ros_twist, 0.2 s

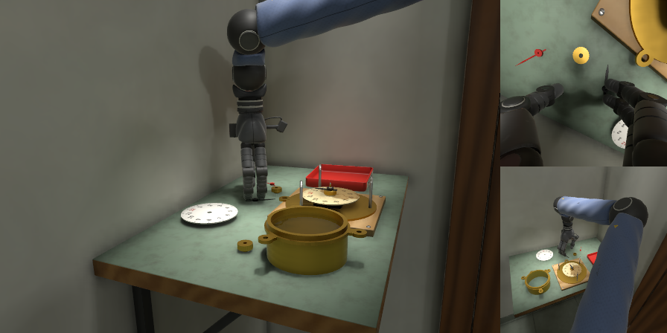R 854 94 23, 0 0 -100, -97 24 0, 71, tips 0 -47 175, 15 47 177, -15 47 177. Base. Camera 41 374 279, 92 -31 -23, -33 -94 -3

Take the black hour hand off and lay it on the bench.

twist: {linear: {x: 0.001, y: -0.003, z: 0.008}, angular: {x: 0.00, y: 0.00, z: 0.00}}
gripper: {position: 0.072}
thumb: {thumb_x: 0.000, thumb_y: 0.000, thumb_z: 0.000}
index: {index_x: 0.000, index_y: 0.000, index_z: 0.000}
middle: {middle_x: 0.000, middle_y: 0.000, middle_z: 0.000}
cmd_vel: {linear: {x: 0.000, y: 0.000}, angular: {z: 0.00}}
